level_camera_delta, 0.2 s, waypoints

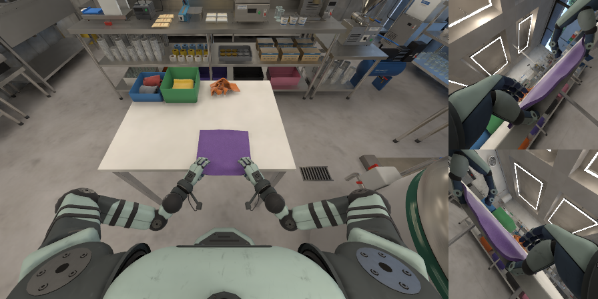R 80 600 308, -35 66 66, -31 -75 59, 46, tips 13 9 105, 17 68 105, 4 67 106, -10 67 102. L -81 600 307, 37 66 65, -31 75 -59, 41, tips 13 -12 104, 17 -67 105, 3 -66 105, -10 -67 102. Base. Head 0 56. Camera 1409, 0 83 56, 100 0 0

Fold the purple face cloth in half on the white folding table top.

R501499499500500500492t500504500i500495500m500494500r500495500 L499499498500500500492t500496500i500505500m500505500r500505500 B500500500
